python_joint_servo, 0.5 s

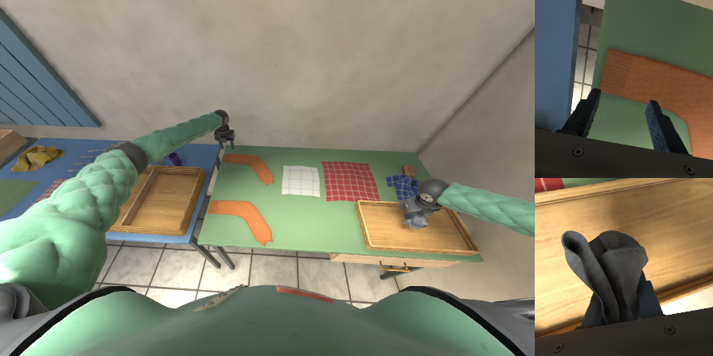R joints -7 84 -28 113 53 -69 37, 495 -662 929, 0 -28 -96, -3 -96 28, 26. L joints 64 27 -80 55 71 -75 26, 970 246 902, 0 0 -100, -5 -100 0, 56. Torso joints 916. Base. Head 0 52. Camera 139 -5 1668, 61 0 -79, 0 -100 0
right.servo_j([-0.117, 1.469, -0.493, 1.965, 0.931, -1.211, 0.654])
right.gripper.move(0.026)
left.servo_j([1.118, 0.464, -1.391, 0.968, 1.245, -1.310, 0.461])
left.gripper.move(0.056)
torso.move(0.916)
base.move(0.000, 0.000, 0.000)
head.move(0.000, 0.907)

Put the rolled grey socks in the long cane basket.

right.servo_j([-0.114, 1.427, -0.539, 1.833, 0.676, -1.300, 0.675])
right.gripper.move(0.024)
